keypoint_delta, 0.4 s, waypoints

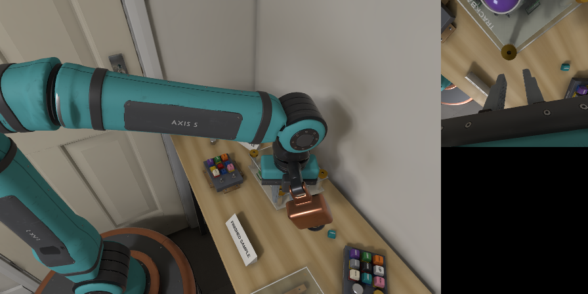R 110 536 367, 0 100 1, 100 0 -5, 28. Camera 632, -5 70 71, 100 7 0

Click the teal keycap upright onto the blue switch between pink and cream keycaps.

R615546450502501511498501488
